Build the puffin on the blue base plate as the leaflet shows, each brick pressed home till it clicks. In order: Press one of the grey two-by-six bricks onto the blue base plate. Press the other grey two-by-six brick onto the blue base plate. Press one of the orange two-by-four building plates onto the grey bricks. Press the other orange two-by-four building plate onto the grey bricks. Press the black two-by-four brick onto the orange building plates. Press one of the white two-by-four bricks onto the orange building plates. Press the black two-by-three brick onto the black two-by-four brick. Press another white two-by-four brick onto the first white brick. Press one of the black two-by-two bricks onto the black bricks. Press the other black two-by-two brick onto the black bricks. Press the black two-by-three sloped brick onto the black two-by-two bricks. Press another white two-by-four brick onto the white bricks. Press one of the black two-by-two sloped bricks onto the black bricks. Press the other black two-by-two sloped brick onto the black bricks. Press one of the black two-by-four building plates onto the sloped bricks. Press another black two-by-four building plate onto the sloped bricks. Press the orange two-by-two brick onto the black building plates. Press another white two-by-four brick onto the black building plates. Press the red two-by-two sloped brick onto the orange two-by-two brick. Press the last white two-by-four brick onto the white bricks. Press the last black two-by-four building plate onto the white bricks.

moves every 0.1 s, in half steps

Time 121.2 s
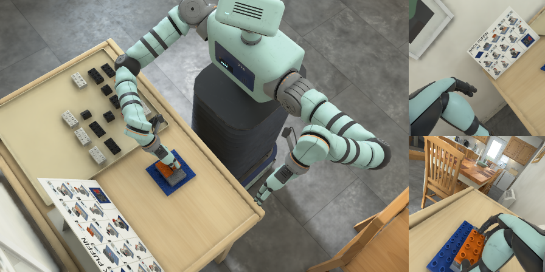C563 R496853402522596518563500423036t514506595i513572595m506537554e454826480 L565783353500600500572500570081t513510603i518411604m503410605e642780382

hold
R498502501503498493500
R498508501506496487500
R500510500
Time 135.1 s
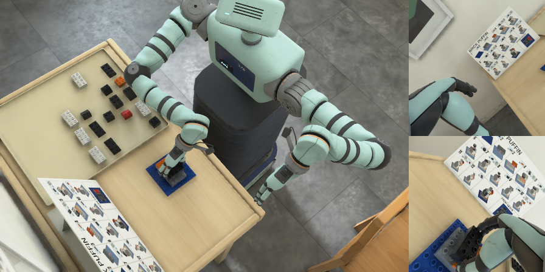C563 R498851394499600499423499436059t514505605i517576605m503576605e465815464 L565783353500600500572500570081t513510603i518411604m503410605e642780382

hold
hold
hold
hold
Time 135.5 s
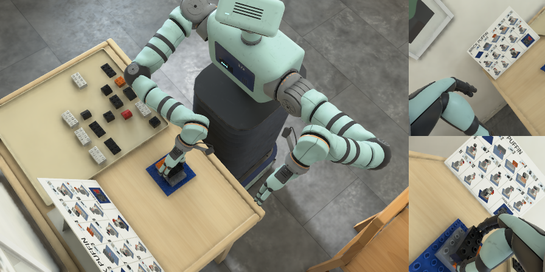C563 R498852393500600499423499436059t514505605i517576605m503576605e465815464 L565783353500600500572500570081t513510603i518411604m503410605e642780381

hold
R499496506
hold
Rt499517499
R499496503
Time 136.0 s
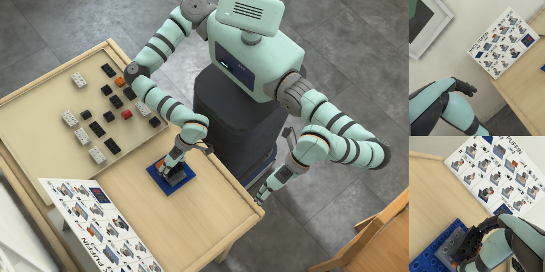C563 R498852394500600499423499436059t514505605i517576605m503576605e465815464 L565783353500600500572500570081t513510603i518411604m503410605e642780381

hold
R499498503
R499502503503498501500
R502504503
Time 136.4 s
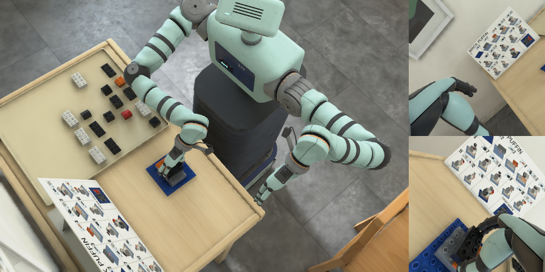C563 R497852394499600500424500435059t513505605i517576605m503576605e465815464 L565783353500600500572500570081t513510603i518411604m503410605e642780381

R502504503
R499502503
hold
hold
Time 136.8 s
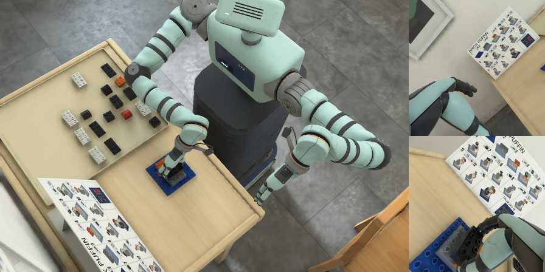C563 R498853394499600501424500435059t513505605i517576605m503576605e465815464 L565783353500600500572500570081t513510603i518411604m503410605e642780381

R500504504t501521498i500487500m500492499
R500508504t502532494i500479498m500488498
R499512503t502535493i500477498m500487498
R499516503t502535492i499476497m500486498
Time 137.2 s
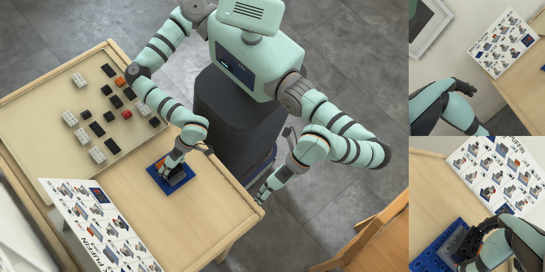C563 R498854394499600500424500435058t513505605i518575605m503575605e465816464 L565783353500600500572500570081t513510603i518411604m503410605e642780382

R500514504
R500516504t502536493
hold
hold
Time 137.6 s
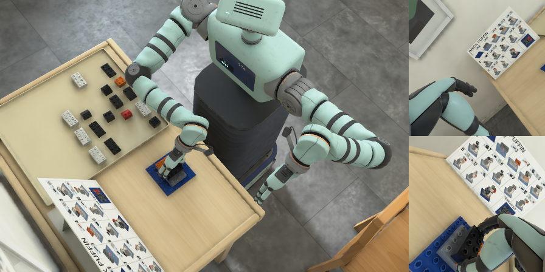C563 R498854394499600500424499435057t513505604i517575605m503575605e465817464 L565783353500600500572500570081t513510603i518411604m503410605e642780381

R500508504
R500504504
R500500504
R500496504
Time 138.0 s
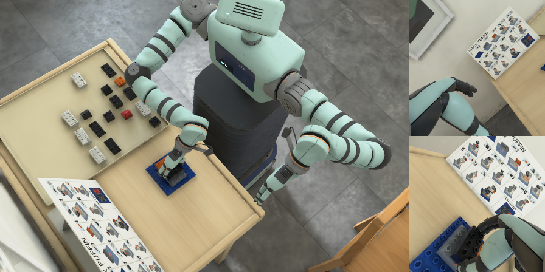C563 R498854394499600500424500435058t513505604i517575605m503575605e465816464 L565783353500600500572500570081t513510603i518411604m503410605e642780381

hold
hold
R502496503t502528496i500482499m500490499
Rt500510500i500494500m500497500
R499494503t500499500i500501500m500501500
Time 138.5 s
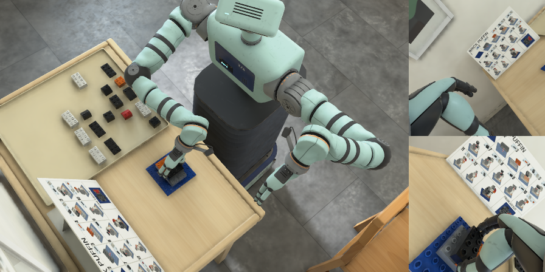C563 R498854394499600501424500435059t513504604i517575605m503576605e465816464 L565783353500600500572500570081t513510603i518411604m503410605e642780381

R499494503t500499500i500501500m500501500
Rt500499500i500502500m500502500
R502492503t500499500i500502500m500502500
R502482503t500495500i500505500m500505500
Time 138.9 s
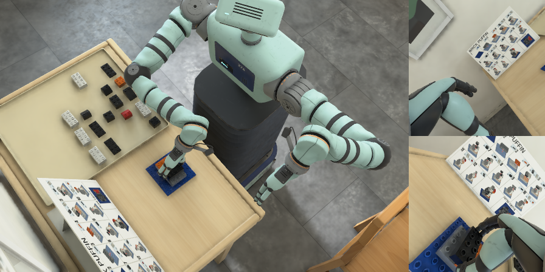C563 R498853394500600501424500435064t513501604i517578605m503578605e465816464 L565783353500600500572500570081t513510603i518411604m503410605e642780381

R499474503t500491499i500508500m500509500
R499468503t500493500
R499466503t500497500i500502500m501503500
R499470503i500499500m501499500
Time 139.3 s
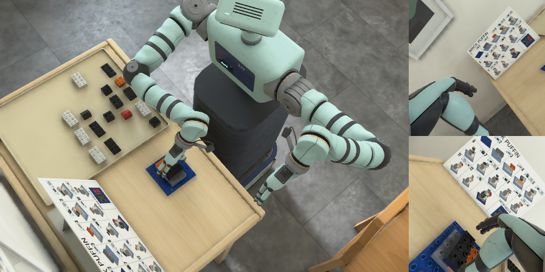C563 R498846394499600500424500435079t513494604i517585605m503586605e464811463 L565783353500600500572500570081t513510603i518411604m503410605e642780381

R499478503
hold
R501494502m500499500
hold
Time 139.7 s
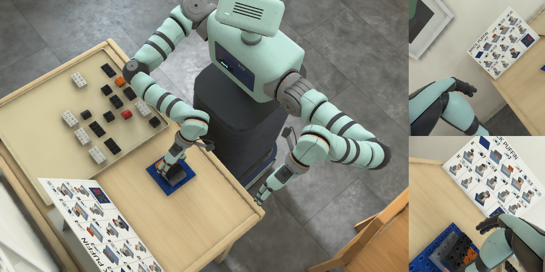C563 R498845394499600501424500435077t513495604i517584605m504584605e464810463 L565783353500600500572500570081t513510603i518411604m503410605e642780381

R500496504
hold
R498498504500498500500t500498500i500502500m500502500
R487498510500494500500m500503500
R472498520500490500500t500498500i500502500e476522526
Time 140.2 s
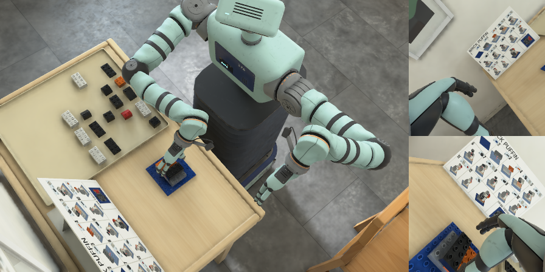C563 R497845394499600501425500434079t513493604i517585605m504585605e463810464 L565783353500600500572500570081t513510603i518411604m503410605e642780381

R450498529500482500500
R432498538500474500500
R423498543499468498500
R423498543499466498500
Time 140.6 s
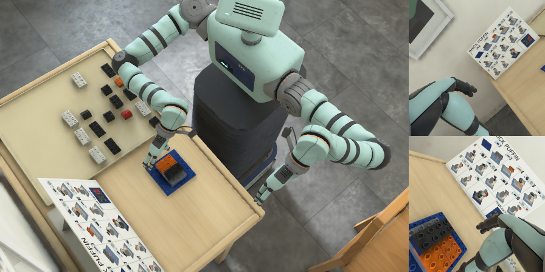C563 R483845402500600500439500421081t513492604i517587605m504587605e452817478 L565783353500600500572500570081t513510603i518411604m503410605e642780381

R428498543500464500500
R431500540501464502500
R432500538500464500500
R432500538500466500500
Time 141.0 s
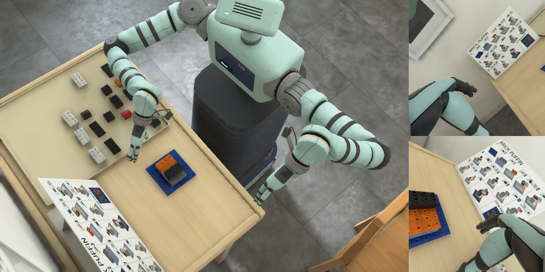C563 R467845410500600500463500407081t513492604i517587605m504587605e443820497 L565783353500600500572500570081t513510603i518411604m503410605e642780381

R433500537500466500500
R435500536500464500500
R436498537500464500500
R436498537500464500500
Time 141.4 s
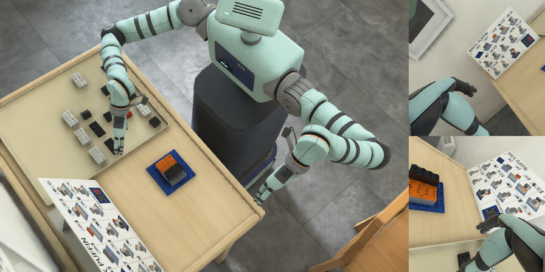C563 R452846418500600500489500401081t513492604i517587605m504587605e440821511 L565783353500600500572500570081t513510603i518411604m503410605e642780381

R437500534500464500500
R437502534500466500500
R436500537500466500500e500506519
R434500538500464500500
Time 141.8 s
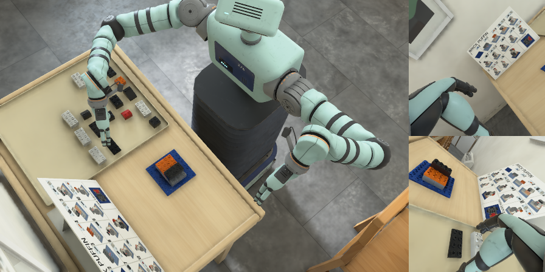C563 R437846425501600500516500401081t513492604i517587605m504587605e439821518 L565783353500600500572500570081t513510603i518411604m503410605e642780381

R433500537501464502500
R432500538501464502500
R430500539501464502500
R428500540501466502500
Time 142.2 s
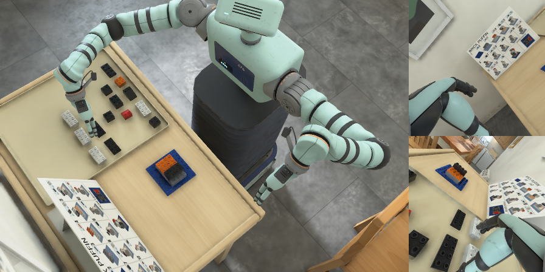C563 R422847433501600500543500410081t513492604i517587605m504587605e439820517 L565783353500600500572500570081t513510603i518411604m503410605e642780381

R425502542501466502500
R426506541501468502500
R437514534501474502500
R451520528501480502500
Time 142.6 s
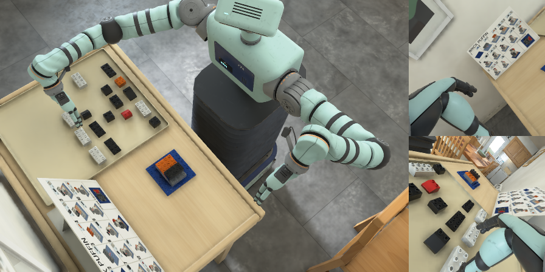C563 R406849441501600499563499423081t513492604i517587605m504587605e438815509 L565783353500600500572500570081t513510603i518411604m503410605e642780381

R471522518501488502500
R491520508
R500512504502500503500
hold
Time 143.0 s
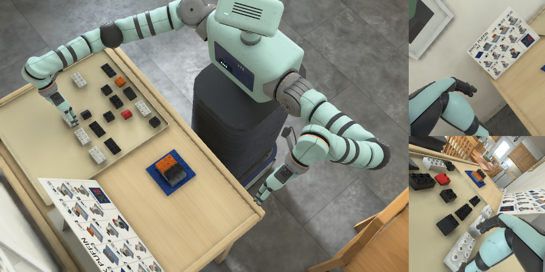C563 R402854444501600500568499426081t513492604i517587605m504587605e439815505 L565783353500600500572500570081t513510603i518411604m503410605e642780381

hold
hold
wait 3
R503498501
hold
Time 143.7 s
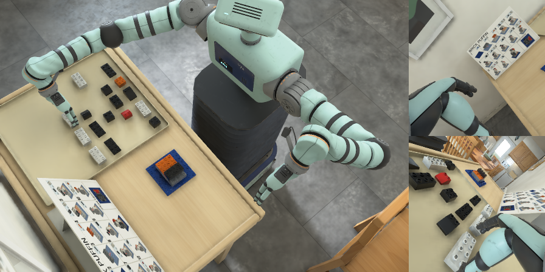C563 R402854444500600500567500426081t513492604i517587605m504587605e439815505 L565783353500600500572500570081t513510603i518411604m503410605e642780381

hold
hold
R504508502t500506500i500496500m500494500
R505518504500502500500
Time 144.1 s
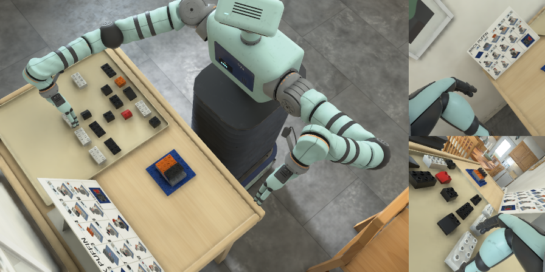C563 R402856443500600500567500426076t513495605i517584606m504584605e439815505 L565783353500600500572500570081t513510603i518411604m503410605e642780381

R502522503t500506500i500496500m500494500
R502522503t500505500i500496500m500494500
R502516503t500506500i500495500m500495500
R501506502t500506500i500495500m500495500
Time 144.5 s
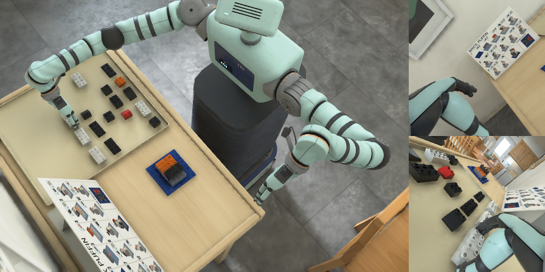C563 R402860444500600500567500426063t513502604i517578605m504577605e440818505 L565783353500600500572500570081t513510603i518411604m503410605e642780381

R503500501t500506500i500495500m500495500
Rt500501500i501495500m499500500
Rt500502500i500499500m500499500
Rt500509500i500497500m500498500
Rt500516500i500493501m500495500
Rt501519499i500490500m500494500
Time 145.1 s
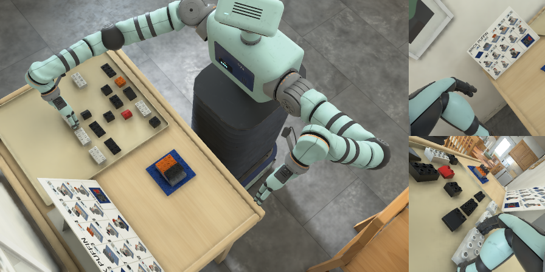C563 R402860444500600500567500426060t513504604i518576605m504576605e440818505 L565783353500600500572500570081t513510603i518411604m503410605e642780381

R502494503i500489500m500493500
R502482503t501518499i500488500m500492500
R504464500500502500500
R523448491500512500500
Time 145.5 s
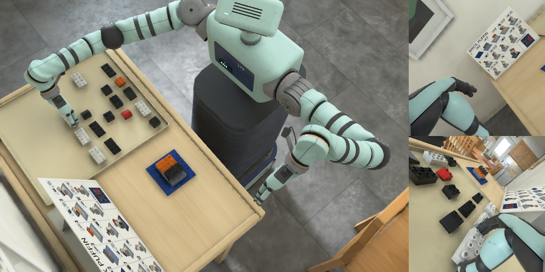C563 R402857443500600500566500425059t513504604i518575605m503576605e439817506 L565783353500600500572500570081t513510603i518411604m503410605e642780381

R545444482500522500500
R564458474500530500500
R576474467499534498500
R579486465499536498500
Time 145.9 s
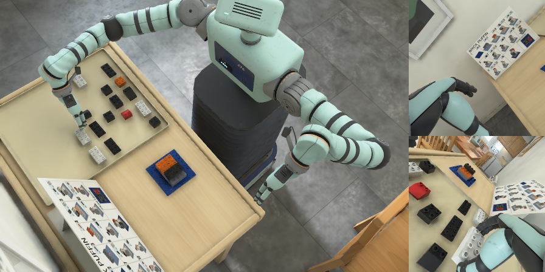C563 R415848437499600501549501413059t513504604i518575605m504576606e438819517 L565783353500600500572500570081t513510603i518411604m503410605e642780381

R577490464497536499500
R572492467496536498500
R570492469498536497500
R568492470499536498500
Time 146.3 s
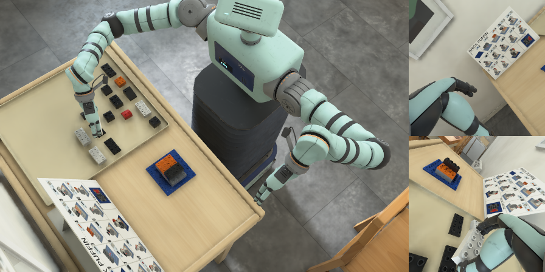C563 R431847429500600500523500403059t513504604i518575605m504576606e439820521 L565783353500600500572500570081t513510603i518411604m503410605e642780381

R566490471497536499500
R566490471497536499500
R566490471499536498500
R565490472499536498500
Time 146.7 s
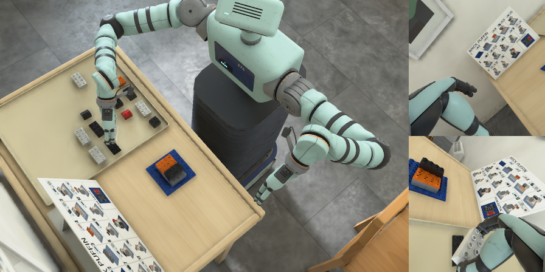C563 R446845422500600500495500400059t513504604i518575605m504576606e439819517 L565783353500600500572500570081t513510603i518411604m503410605e642780381

R563490473500536500500e506500452
R565492472500536500500
R565492469499536498500
R568490470499536498500
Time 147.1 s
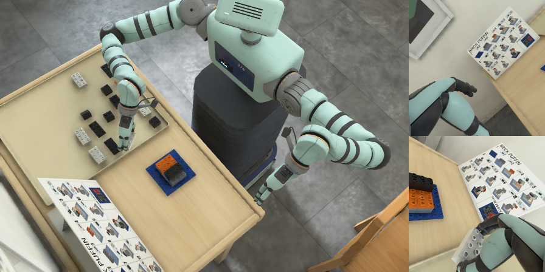C563 R460844415500600500467500406059t513504604i518575605m504576606e440818505 L565783353500600500572500570081t513510603i518411604m503410605e642780381

R568490470500538500500
R570490469498538501500
R574490468498536501500
R578490466499536498500
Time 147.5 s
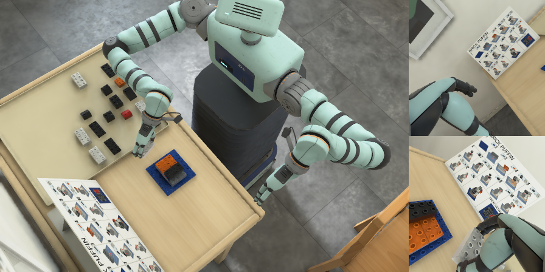C563 R476843408499600499442499419059t513504604i518575605m504576606e446813486 L565783353500600500572500570081t513510603i518411604m503410605e642780381

R577492464499534498500
R570500469500530500500
R558510476500524500500
R535516488499514498500
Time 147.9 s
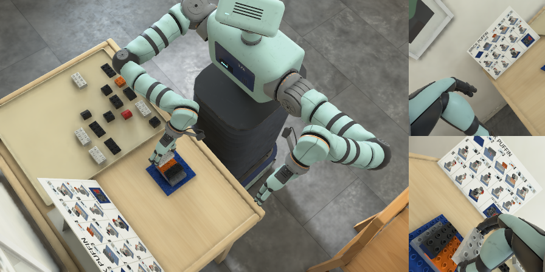C563 R491843400499600500425499434059t513504604i518575605m503576606e456806469 L565783353500600500572500570081t513510603i518411604m503410605e642780381

R515518498e516518488
R506510501e507518496
Re503508498
hold
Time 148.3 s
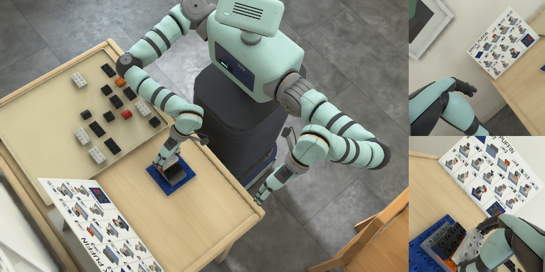C563 R493846399500600500423500436059t513504604i518575605m503576606e458808468 L565783353500600500572500570081t513510603i518411604m503410605e642780381

Rt502518499i499489500m501493499
R499500503
R498510504501500502500
R497520502502498503500
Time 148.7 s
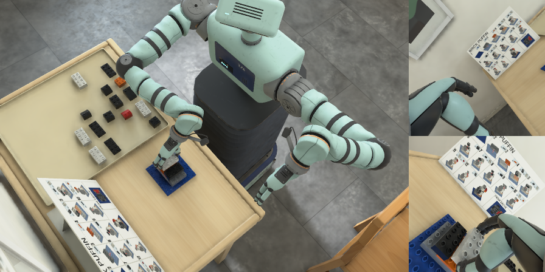C563 R493848399499600500423499436059t514504604i517575605m504575605e458809468 L565783353500600500572500570081t513510603i518411604m503410605e642780381

R499522503
R502518503
R501508502500500500500
hold
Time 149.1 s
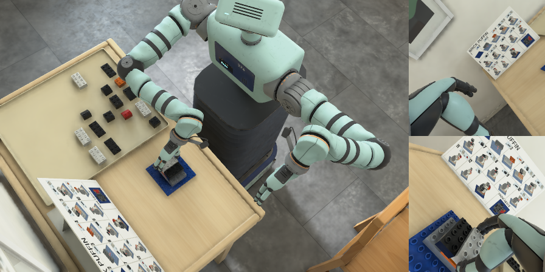C563 R493852399498600501424499435059t514504604i517575605m504575605e459812468 L565783353500600500572500570081t513510603i518411604m503410605e642780381

hold
Rt500519499
hold
hold
R498496504
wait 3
R502498503
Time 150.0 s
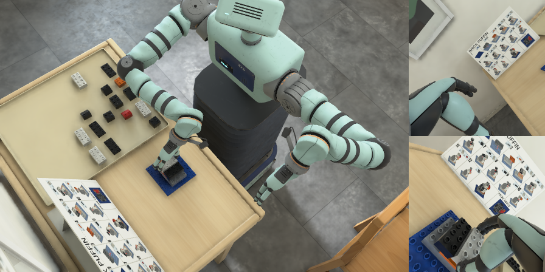C563 R493852399498600501424499435059t514504605i517575605m504576605e459812468 L565783353500600500572500570081t513510603i518411604m503410605e642780381

R502500503499498498500
R501502502
R499502503
Rt499518499
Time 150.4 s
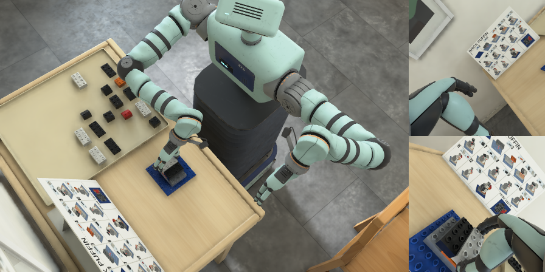C563 R493853399499600500425500434059t514504605i517575605m504576605e459813469 L565783353500600500572500570081t513510603i518411604m503410605e642780381

hold
hold
R502506503t500528496i499483499m500490499
R502512503t501536493i499477498m500487498
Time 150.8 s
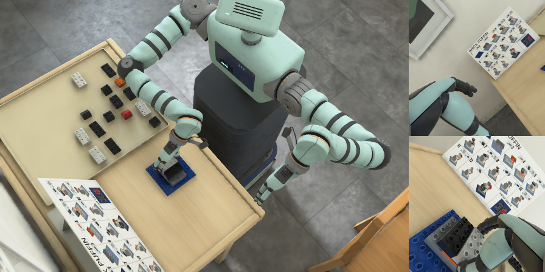C563 R493853399499600500425499434058t513505604i517575605m504576605e459813469 L565783353500600500572500570081t513510603i518411604m503410605e642780381

R500516504
R499520503502500499500t502536492i500476497m501486498
R499524503m500487498
R499524503 L498498501
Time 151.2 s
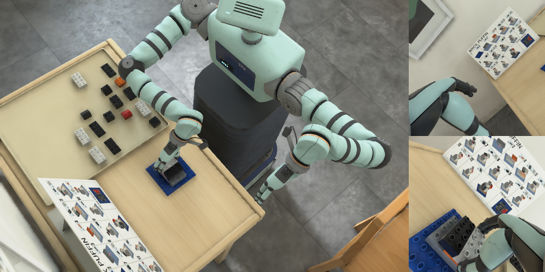C563 R493854399499600500425499434057t513505604i517575605m504575604e459814469 L565783353500600500572500570081t513510603i518411604m503410605e642780381

hold
hold
R499512503
R499506503
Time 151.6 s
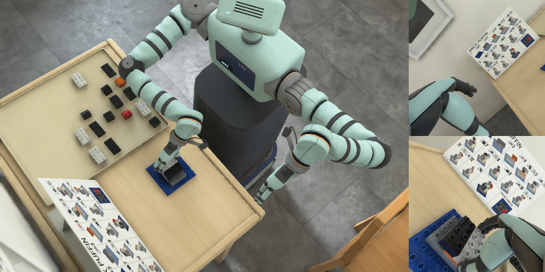C563 R493854399499600500425500434057t513505604i517575605m503575604e459814469 L565783353500600500572500570081t513510603i518411604m503410605e642780381

R500500504
R500496504
hold
hold
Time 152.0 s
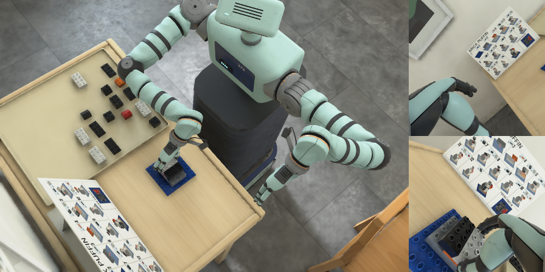C563 R493854399499600501425500434058t513505604i517575605m504575604e459814468 L565783353500600500572500570081t513510603i518411604m503410605e642780381

R500496504t502528496i500482499m500490500
Rt500510500i500494500m500497500
R499494503t500499500i500501500m500501500
Rt500499500i500501500
